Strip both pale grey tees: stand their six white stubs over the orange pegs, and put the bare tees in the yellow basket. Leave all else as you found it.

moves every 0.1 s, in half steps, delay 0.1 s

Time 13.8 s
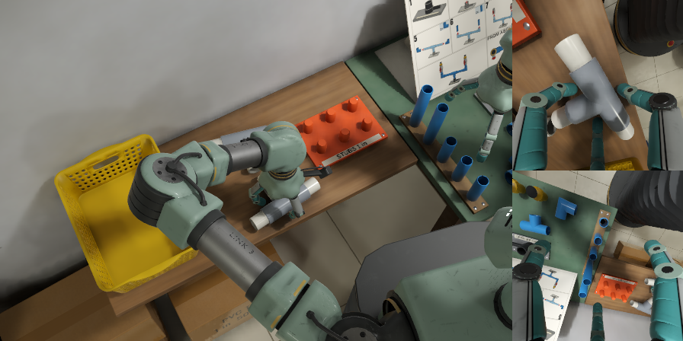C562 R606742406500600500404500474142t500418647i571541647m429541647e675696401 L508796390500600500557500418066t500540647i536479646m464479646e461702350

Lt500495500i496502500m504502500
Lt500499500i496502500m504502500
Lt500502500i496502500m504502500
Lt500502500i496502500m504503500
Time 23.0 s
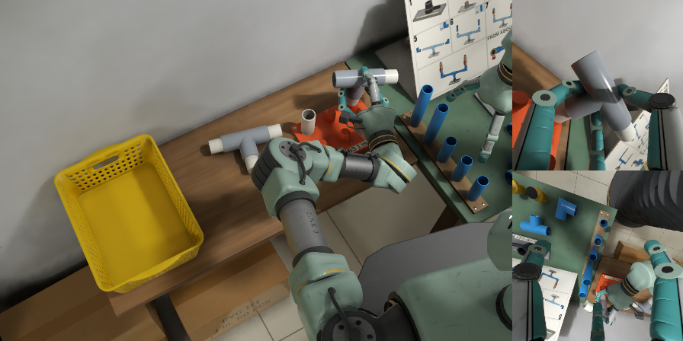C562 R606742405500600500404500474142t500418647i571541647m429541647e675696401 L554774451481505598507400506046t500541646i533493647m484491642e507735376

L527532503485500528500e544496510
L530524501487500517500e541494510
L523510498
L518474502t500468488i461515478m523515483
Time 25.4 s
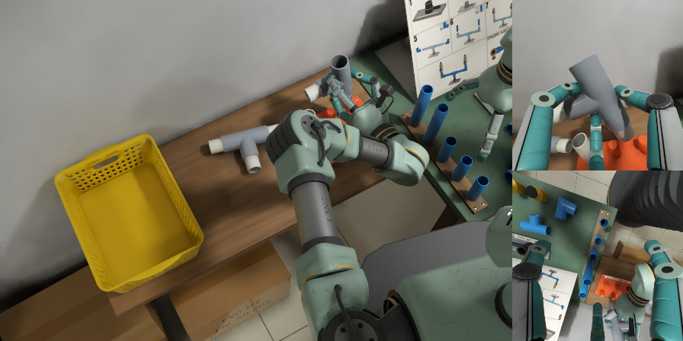C562 R606742406500600500404500474142t500418647i571541647m429541647e674696401 L539764443448502585584487552045t500536646i532488647m484487643e514720380

L486524488485492528500
L493510493494496512500
hold
hold
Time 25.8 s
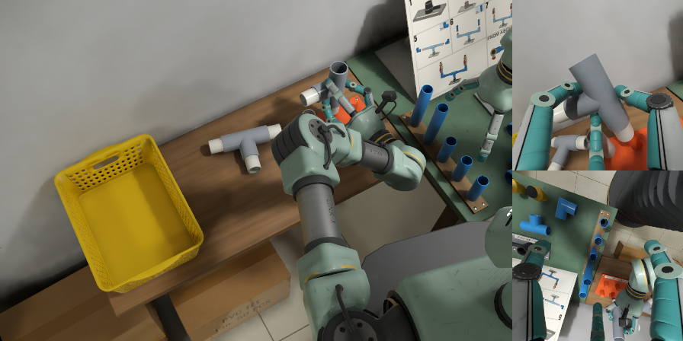C562 R606742406500600500404500474142t500418647i571541647m429541647e674696401 L537768442444500583582507556045t500536646i532488647m484487643e517723381

hold
Li462522477m526516481
hold
L498496494
hold
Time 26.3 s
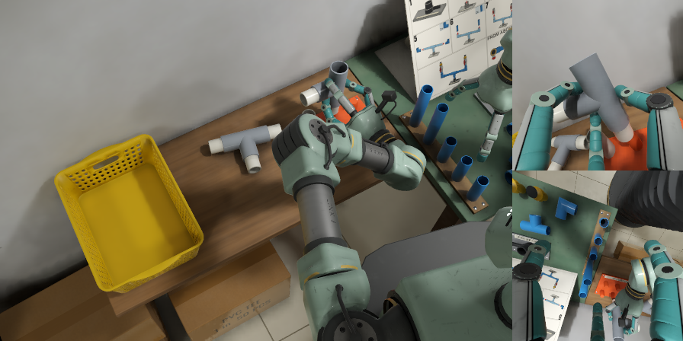C562 R606742406500600500404500474142t500418647i571541647m429541647e674696401 L537768442443500582582506557045t500536646i532489647m484487643e517723381

hold
L498498494
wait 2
L506494498509502481500
L511492502520506463500
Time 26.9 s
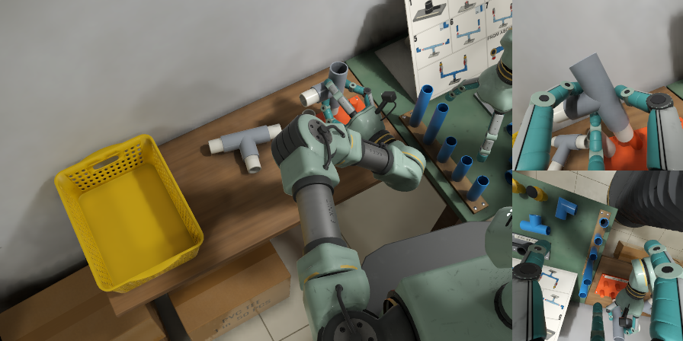C562 R606742406500600500404500474142t500418647i571541647m429541647e674696401 L537768442443500582582506556045t500536646i532489647m484487643e517724381

L519490506531510441500
L523490508538512429500
L526490509541512419500e485506496
L527490510542512418500
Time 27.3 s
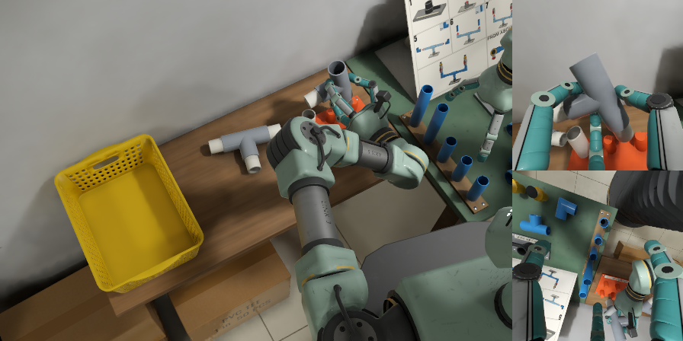C562 R606742406500600500404500474142t500418647i571541647m429541647e674696401 L540767443448503585582474551045t500536646i532489647m484487643e515725380

L530492511541512416500
L531498512539510413500
L532500514536510413500
L532502514534510414500t499474491m526516481e497520495
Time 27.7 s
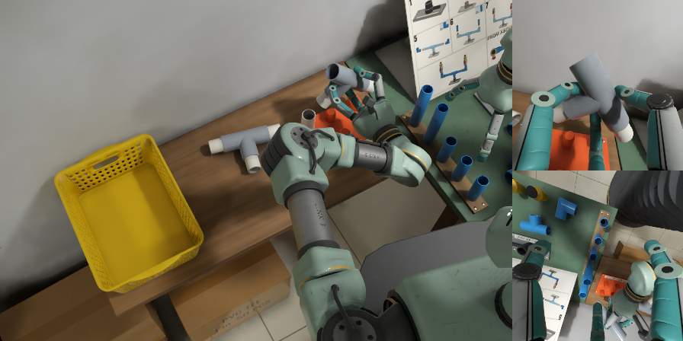C562 R606742406500600500404500474142t500418647i571541647m429541647e674696401 L545767446456506590559427534045t500536646i532489647m484487643e512728379

L532504514531510416500
L528508512530510422500
L523510508523508436500
L515510504516506454500t499473491i461521476m526517480
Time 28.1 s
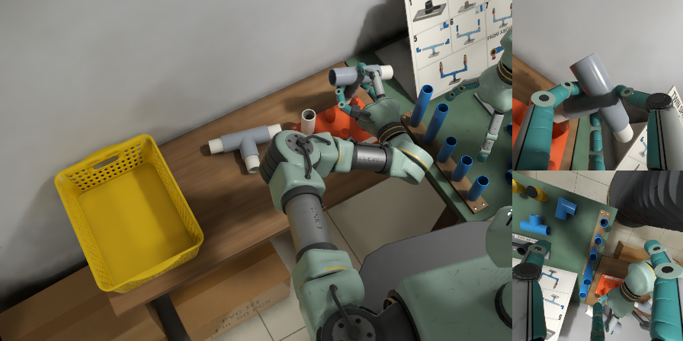C562 R606742406500600500404500474142t500418647i571541647m429541647e674696401 L552768449466508594511401512045t500536646i533489647m485487643e511732378

L508504501509504474500
hold
hold
hold
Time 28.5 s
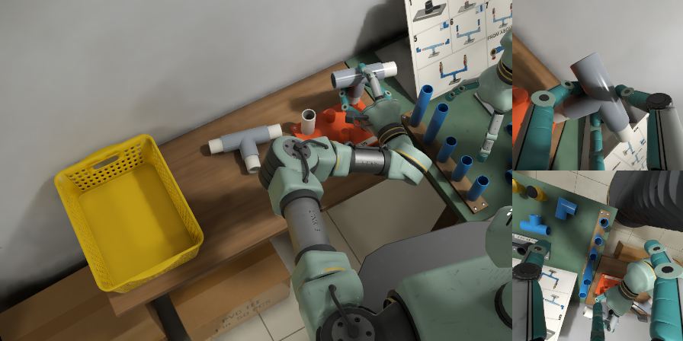C562 R606742406500600500404500474142t500418647i571541647m429541647e674696401 L553770450469508595495400507045t500537647i533490647m485487642e510735377

L499504498504500499500
L500512500507500500500
L502516499507500500500
L500516497
L499522498
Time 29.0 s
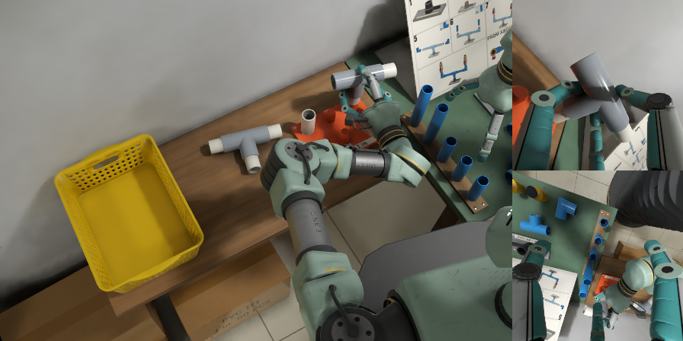C562 R606742406500600500404500474142t500418647i571541647m429541647e674696401 L554772451469505595495400504045t500537647i533490647m485487642e511738376

L498532497500500503500e516514498
L498540497494500516500e524506503
L499540498486500532500e529500506
L511528505484500539500e539492509
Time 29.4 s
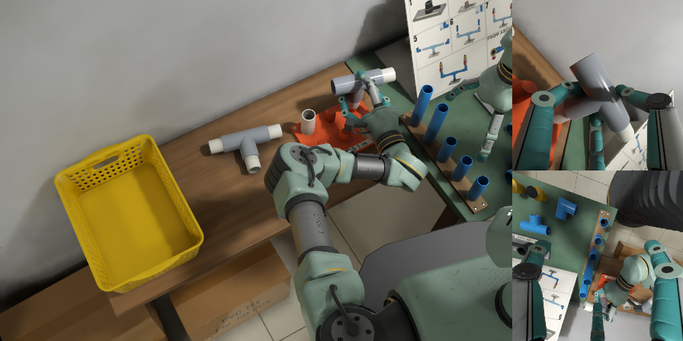C562 R606742406500600500404500474142t500418647i571541647m429541647e674696401 L554776451469504595496400503045t500537647i532489646m484488642e513740376

L521512509485500538500
L531496512488500528500
L534486513492500520500t499472490i464523477m529513480
L537474513
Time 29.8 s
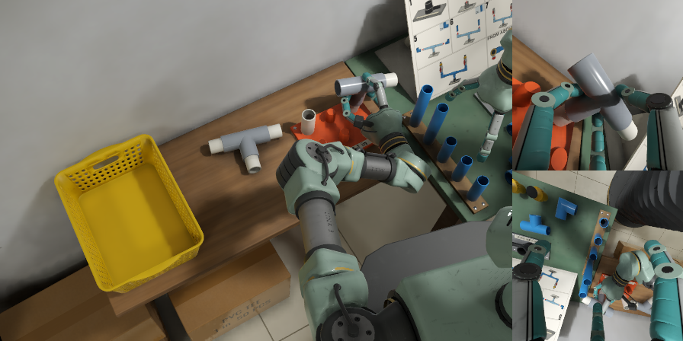C562 R606742406500600500404500474142t500418647i571541647m429541647e674696401 L556781452468506594516402511045t500538647i530488646m482490643e519739377

L535462512t500469487i460519478m524515485
L533450511
L529442509
L515442504504506499500t500477490i457527477m521522484
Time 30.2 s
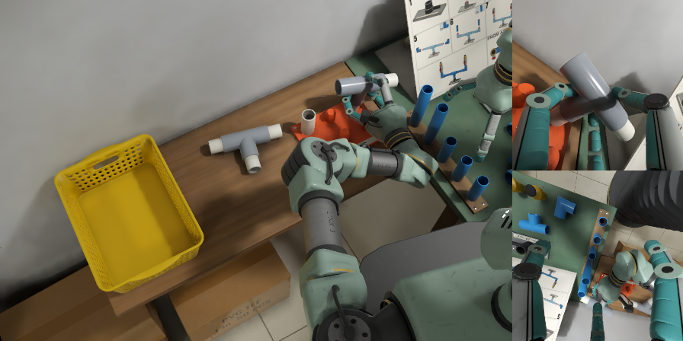C562 R605742406500600500404500473142t500418647i571541647m429541647e674696401 L557779453465508593520403516046t500530645i535478647m486483643e522737378

L503440500510506493500
L495442496513504491500
L488452494512502489500e471478501
L480458490510502486500t500475488i457524477m521520484e468480501
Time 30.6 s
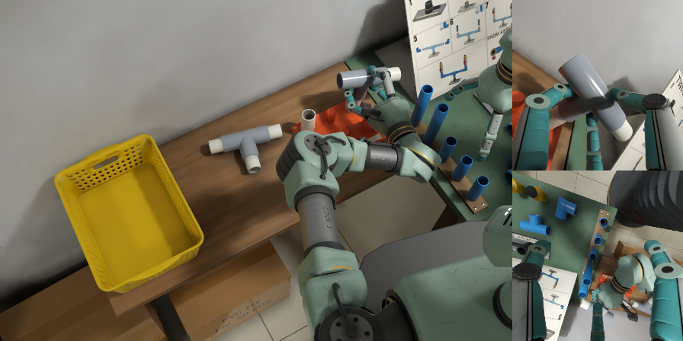C562 R606742406500600500404500474142t500418647i571541647m429541647e675696401 L558772453467508594518403514046t500531645i535479648m486483643e518734379

L472456488508500484500i460521479e463476500
L468454486500498507500e468474501
L468456483490494537500e486466505
L470456479476490569500i462522480m525517483e501456509
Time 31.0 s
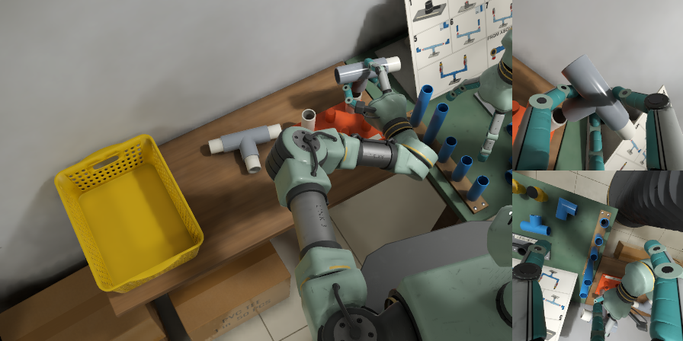C562 R607742406500600499404500474142t500418647i571541647m429541647e675696401 L555766452468506595511401510045t500532646i531480648m483485644e513730379

L469456478468488587500e504448509
L466462477463486596500e509450509
L462476478459486598500e513456508
L458494476457484597500i463523480m526517483
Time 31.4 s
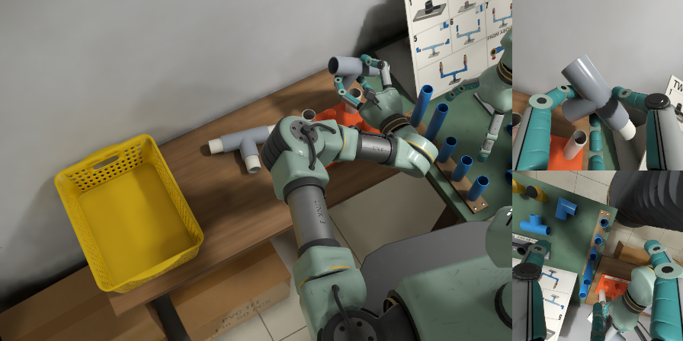C562 R606742406500600500404500474142t500418647i571541647m429541647e675696401 L549758448459505591553420528045t500532645i531480648m483485644e512722380

L454510474454484594500
L456528473454484590500
L460540475456484583500
L469548481465488564500
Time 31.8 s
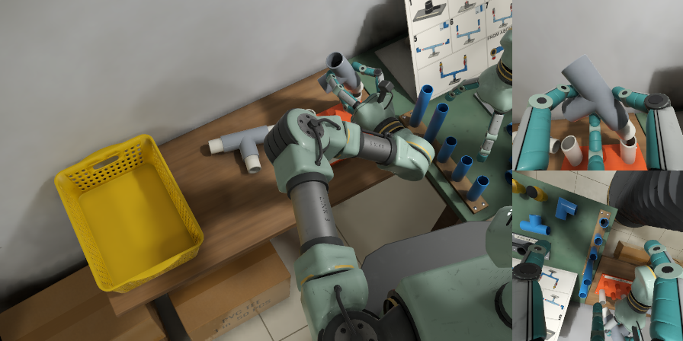C562 R606742406500600500404500474142t500418647i571541647m429541647e674696401 L541759444449502586582470549045t500532645i532480648m483485644e514719380

L480546485477490544500
L489530491488496521500
L495514493
Li463524480m526516483
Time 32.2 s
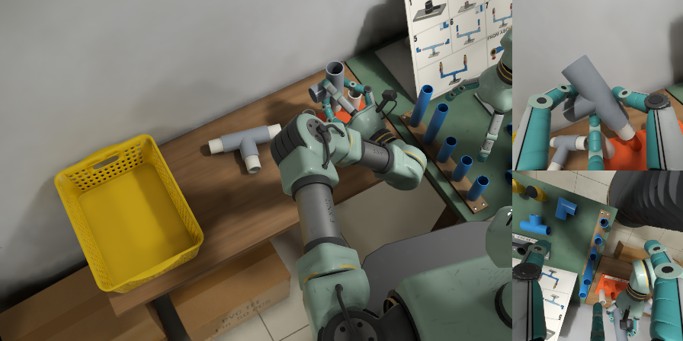C562 R606742406500600500404500474142t500418647i571541647m429541647e674696401 L537767442444500583583505556045t500532645i531480648m483485644e517723380

hold
hold
L498502494502506503500
L497508495505514507500
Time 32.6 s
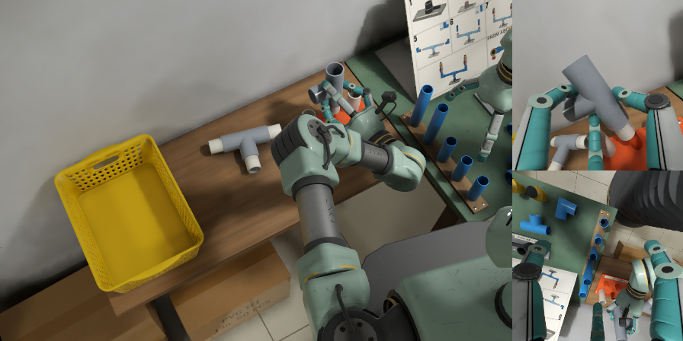C562 R606742406500600500404500474142t500418647i571541647m429541647e674696401 L537768442444500583582507556045t500532645i532481648m484485644e517724380

L494512495509520509500e482512496
L495514496509522509500e474524491
L497514495506516505500e477526492
L498514497e487528492
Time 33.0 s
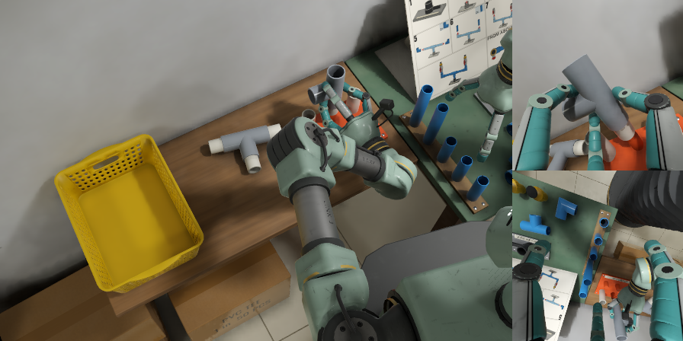C562 R606742406500600500404500474142t500418647i571541647m429541647e674696401 L537770442452495588587508548045t500532645i532481648m484485644e514726380

L499524496e494534492
L500532497e497542490
L504538499496502501500e504538492
L508534504491502504500t499473488i464524480m527516482e508530494
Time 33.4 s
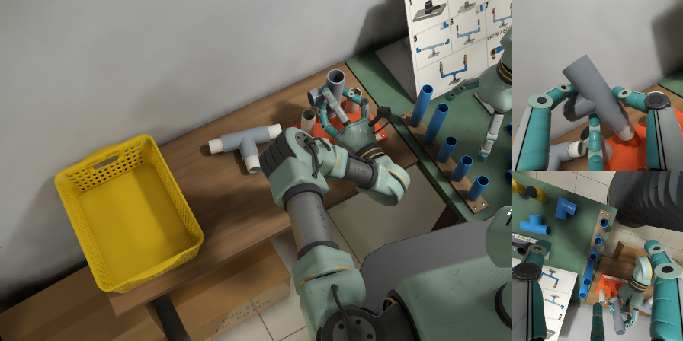C562 R606742406500600500404500474142t500418647i571541647m429541647e675696401 L537773442455493589589509545045t500532645i532481648m484485644e511732378

L517520510487502512500e514514500
L524508513484500519500e521506502
L528492515485500520500e523496505
L529482513489500515500e522490506
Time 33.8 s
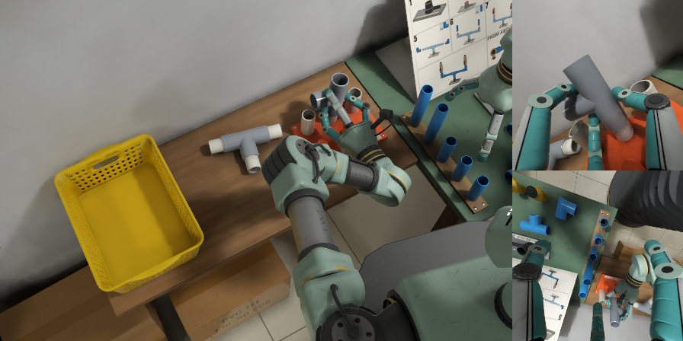C562 R606742406500600500404500474142t500418647i571541647m429541647e674696401 L539779444456496590588517544045t500531645i532481648m484483644e513736377

L529468513t499476489i464526480e511488505
L528452515t499478490i465529480m528520481
L525442514t500480491i463529476m528525480
L521434512504504502500
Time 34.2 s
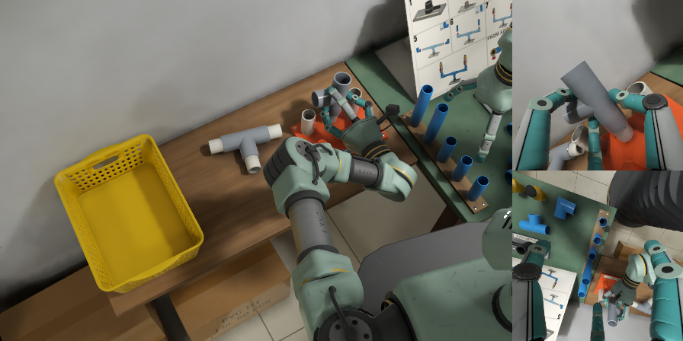C562 R605742405500600500404500473142t500418647i571541647m429541647e674696401 L540778445455499589586525544046t500527644i527476647m479480645e514736377

L513436508509504499500i471529479
L506438501513504493500
L498446497513504491500
L493462493512504489500
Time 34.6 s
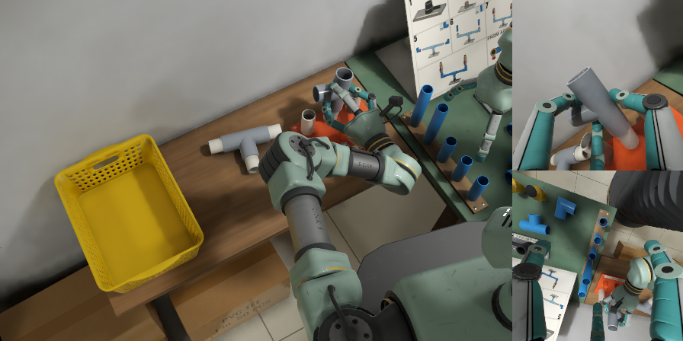C562 R606742405500600500404500474142t500418647i571541647m429541647e675696401 L541770445455500589587523544045t500527644i517478645m469481646e511732378

L486464490512502486500i472523479m536523479
L480460485516500484500t500474489i471518480m534521481
L481466487512500486500
hold
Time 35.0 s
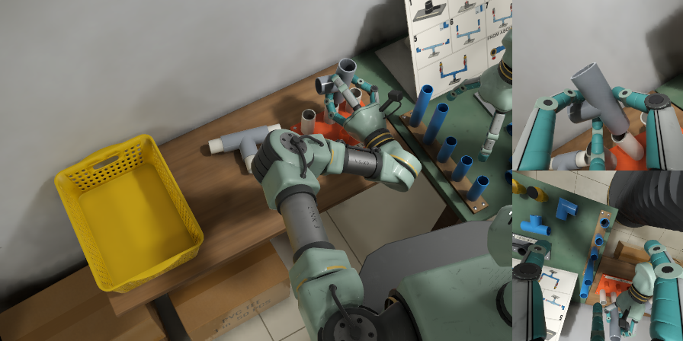C562 R607742406500600499404500474142t500418647i571541647m429541647e675696401 L540764444456497590589513544044t500532645i520483645m472484646e506731377

hold
hold
L500496497
L499496496t500474488i472517481m534521480
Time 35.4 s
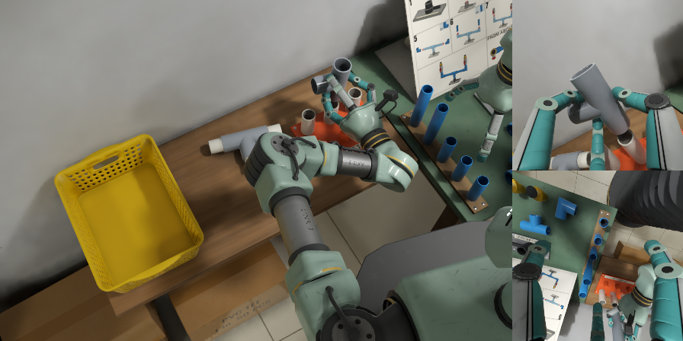C562 R606742406500600500404500473142t500418647i571541647m429541647e675696401 L539762443456496590589509544044t500532645i519483645m471484646e504731376

L494486492493498493500
L485478486484498482500
L457472467474492464500
L425476443468486449500m534522480e403468468
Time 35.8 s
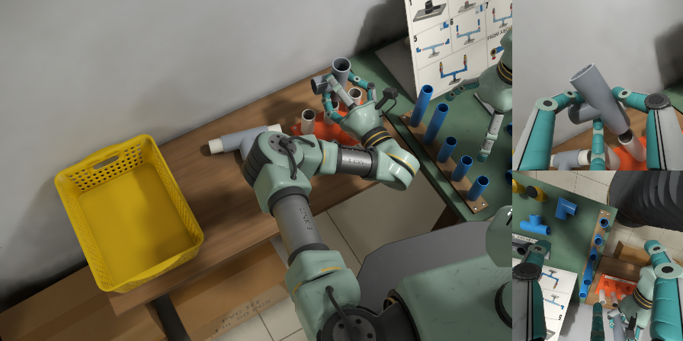C562 R606742406500600500404500474142t500418647i571541647m429541647e675696401 L538760443455501590589507544044t500532645i519482645m471484646e502729376

L398480423465480437500
L383486412464476432500
L378490408464474430500
L375492408464472430500
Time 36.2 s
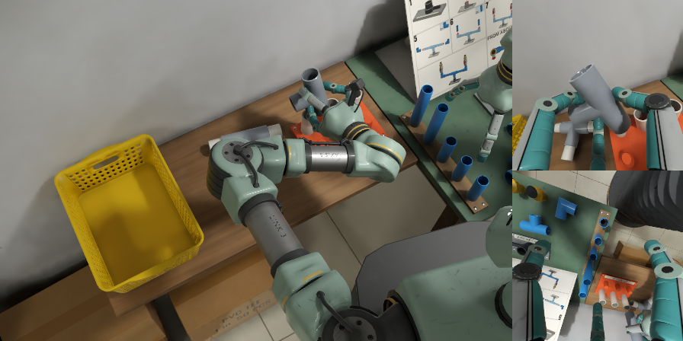C562 R606742406500600500404500474142t500418647i571541647m429541647e675696401 L526758434453529583585490552044t500532645i518482645m470485646e483725368

L375492408466472431500
L375494408466470436500
L375494408466470443500
L375496408467468447500
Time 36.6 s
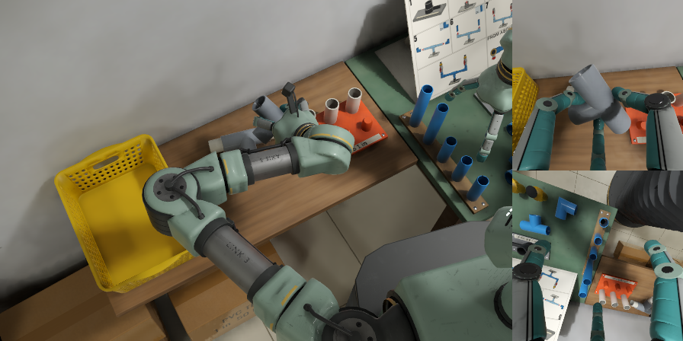C562 R606742406500600500404500474142t500418647i571541647m429541647e675696401 L504759418460564566567471568044t500532645i518482645m470485646e460718349

L376498409469466453500i473517482m535522480
L376500409469466461500
L377502411470466468500
L377502411469466471500
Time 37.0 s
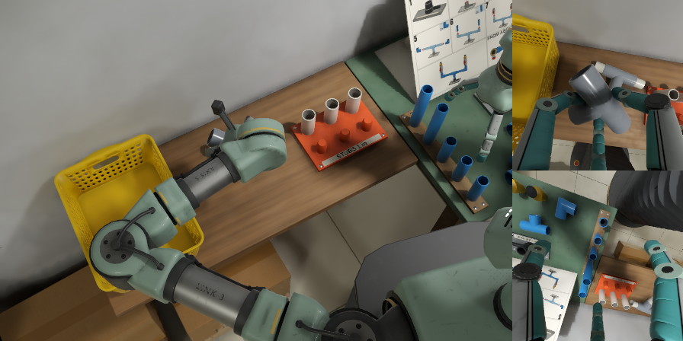C562 R606742406500600500404500474142t500418647i571541647m429541647e675696401 L480760399474587543539469587044t500532645i518482645m470485647e445713325

L377502411470464472500
L376502409470464472500
L376504409471464474500
L379508410470464475500
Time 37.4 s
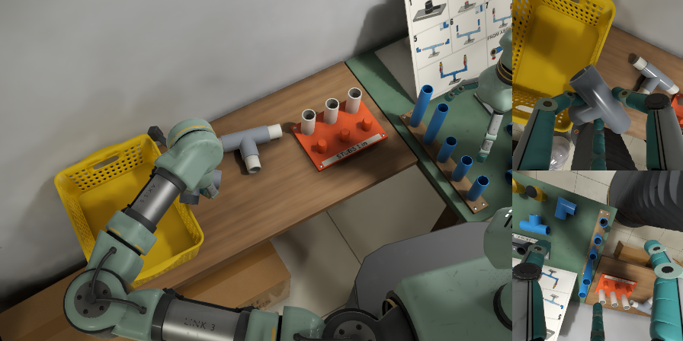C562 R606742406500600500404500474142t500418647i571541647m429541647e675696401 L459761383484596522515481597044t500531645i517481645m470485647e440711306

L389528417473468475500
L404552428475472479500t501474488i474517483m535523479
L435584451483482487500
L466606473491490494500
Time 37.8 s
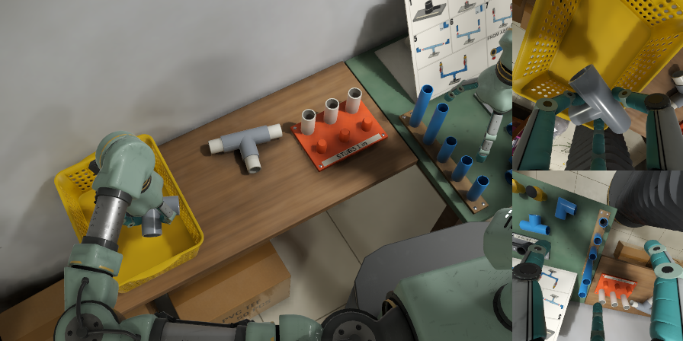C562 R606742405500600500404500474142t500418647i571541647m429541647e675696401 L439766368497600504494496600044t500531645i517481645m470485647e439712296

L489610488
L499600496
L503578498
L502558499
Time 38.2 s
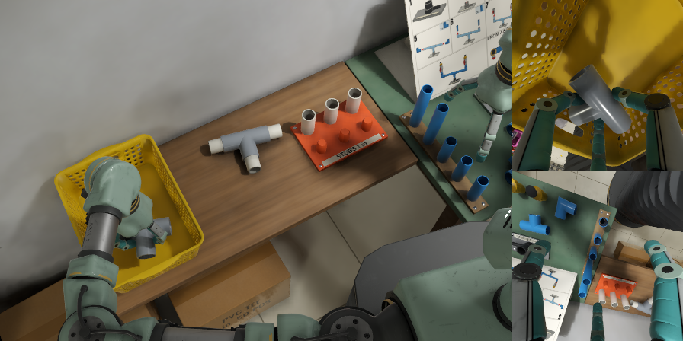C562 R606742406500600500404500474142t500418647i571541647m429541647e675696401 L434782365500600499489501599044t500531645i517481645m470485647e439717295

L502532499
hold
L503500498
hold
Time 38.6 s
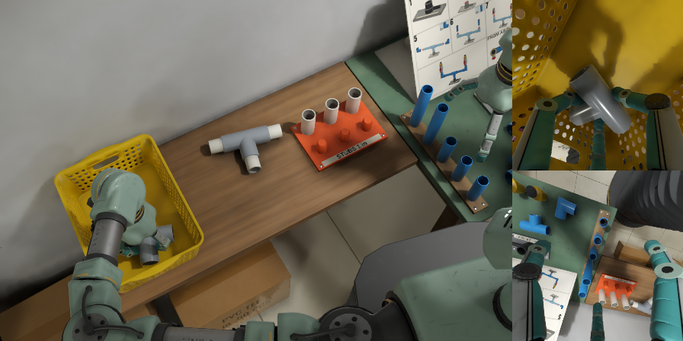C562 R606742406500600500404500474142t500418647i571541647m429541647e675696401 L434793365500600499490501599044t500531645i517481645m470485647e439720296

hold
Lt501474488i475517484
hold
L504496502
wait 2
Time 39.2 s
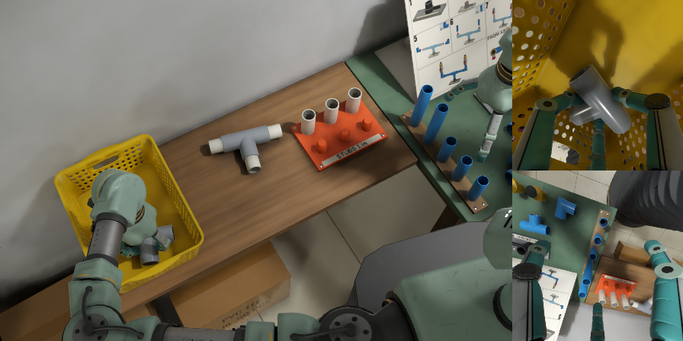C562 R606742406500600500404500474142t500418647i571541647m429541647e675696401 L434793365500600499490501599044t500531645i517481645m470485647e439720296

L504494499
hold
hold
L502496499
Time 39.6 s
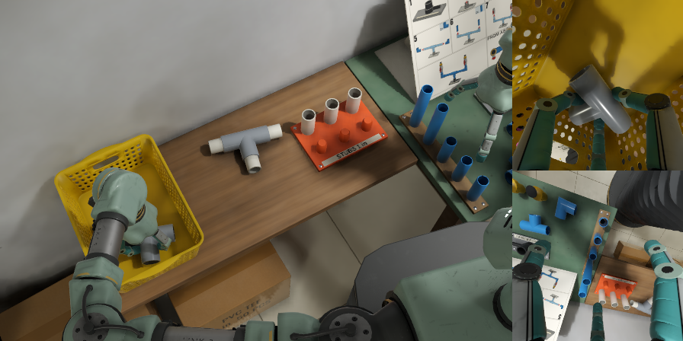C562 R606742406500600500404500474142t500418647i571541647m429541647e675696401 L435792365500600499490500599044t500531645i517481645m470485647e439720296

L502498499t501485494i485510493m521514491
L502502499t500499500i498501500m502502500
L503504498t500501500i501499500m499499500
L503504498t500502500i502499500m498499500
Lt500502500i503498500m498499500
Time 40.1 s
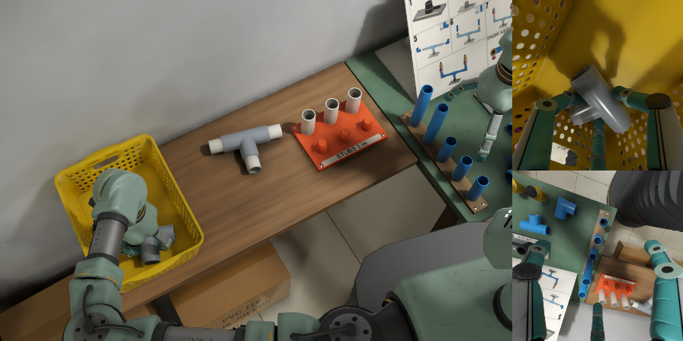C562 R606742406500600500404500474142t500418647i571541647m429541647e675696401 L435793365500600500490500599049t500534645i519480645m467484647e439720296

L502498499t500507500i510496500m495496499
L502488499t500516501i523492501m489492499
L502474499t500517501i523493501m488491499
L502446499500498500500t500511501i517496501m491493500
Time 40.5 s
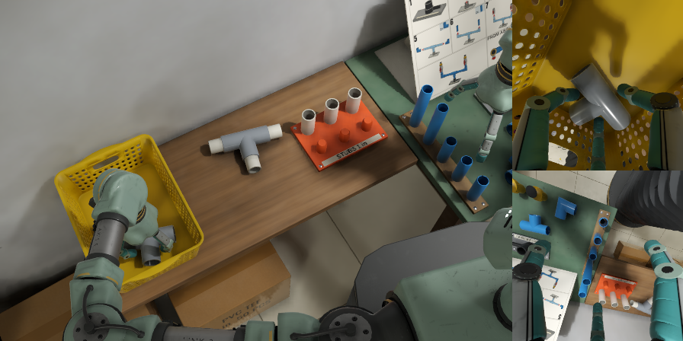C562 R606742406500600500404500474142t500418647i571541647m429541647e675696401 L435793365500600499490501599064t500541646i528477646m463481647e439720296

L502414499
L503384500500496500500t500501500i504501500
L507364503500496500500t500501500
L520372518500496500500e499460526
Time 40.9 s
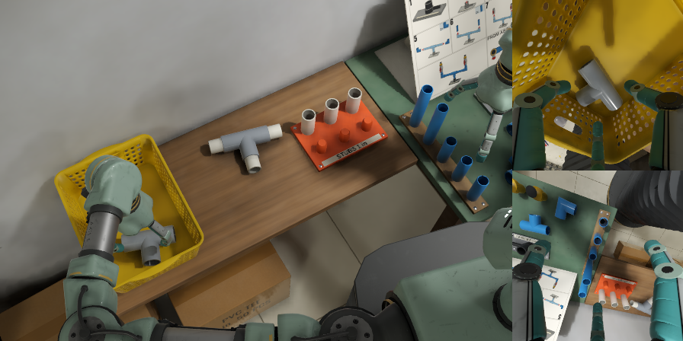C562 R606742406500600500404500474142t500418647i571541647m429541647e675696401 L435778365500600500488500599089t500552646i545473647m454474647e439716295

L543400546500496500500
L566442575499494498500
L585484594497494500500
L591510602498494501500
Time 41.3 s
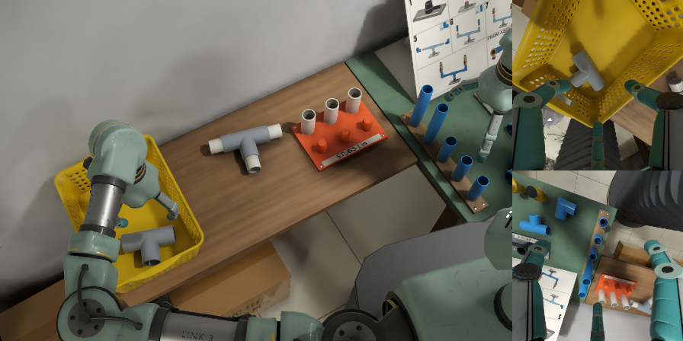C562 R606742405500600500404500474142t500418647i571541647m429541647e675696401 L442763374500600500485500599090t500553646i546474647m454474647e439711301

L595522605500494500500
L595524605500494500500
L596524603500494500500
L596524603501494502500e554508616
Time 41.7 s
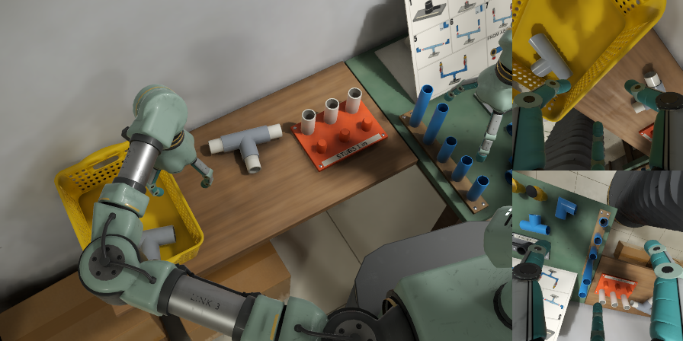C562 R606742406500600500404500474142t500418647i571541647m429541647e675696401 L458767392500600499481501598090t500553646i546474647m454474647e444712321

L595526605
L593526606503494500500
L595524605
L590532598502494499500
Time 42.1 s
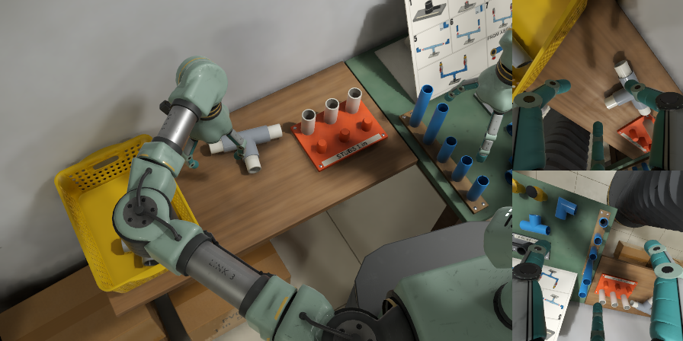C562 R606742406500600500404500474142t500418647i571541647m429541647e675696401 L474772411500600499478501598090t500553646i546474647m454474647e453713341

L579544586
L559554566501494502500
L537556538
L517544517
